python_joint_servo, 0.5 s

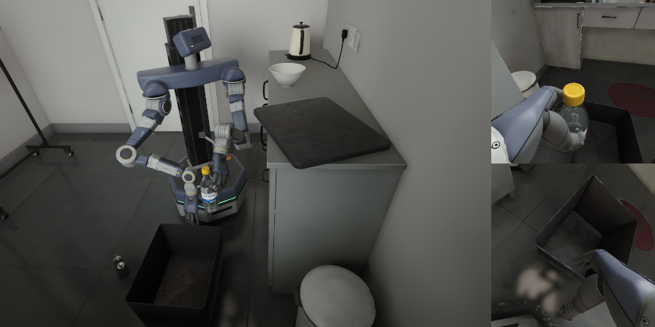R joints 49 58 -118 91 38 -67 95, 409 -173 315, -32 20 -93, 79 -48 -37, 96, tips 15 -12 123, 21 106 124, 4 106 125, -13 107 122, -28 104 102. L joints -16 50 -21 79 17 -75 53, 578 -138 628, 0 -59 -81, -100 0 0, 55, tips 15 -15 124, 20 -84 126, 4 -85 125, -12 -80 121, -28 -83 109. Torso joints 188. Camera 1431 -327 1353, -74 32 -59, 42 91 -4
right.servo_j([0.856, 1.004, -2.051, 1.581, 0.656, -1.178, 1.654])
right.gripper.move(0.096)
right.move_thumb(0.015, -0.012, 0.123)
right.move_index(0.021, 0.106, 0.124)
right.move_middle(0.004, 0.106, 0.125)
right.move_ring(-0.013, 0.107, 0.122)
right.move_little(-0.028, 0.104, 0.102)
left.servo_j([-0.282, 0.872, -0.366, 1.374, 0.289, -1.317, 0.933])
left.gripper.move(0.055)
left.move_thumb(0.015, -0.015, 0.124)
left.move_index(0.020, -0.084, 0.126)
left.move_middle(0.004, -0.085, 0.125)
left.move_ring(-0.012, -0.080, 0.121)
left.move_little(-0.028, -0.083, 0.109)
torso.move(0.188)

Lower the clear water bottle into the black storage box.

right.servo_j([0.855, 1.001, -2.050, 1.579, 0.655, -1.178, 1.652])
left.servo_j([-0.283, 0.872, -0.364, 1.373, 0.289, -1.317, 0.932])
left.gripper.move(0.040)
left.move_thumb(0.017, -0.035, 0.121)
left.move_index(0.020, -0.073, 0.125)
left.move_middle(0.004, -0.079, 0.124)
left.move_ring(-0.012, -0.078, 0.121)
torso.move(0.187)
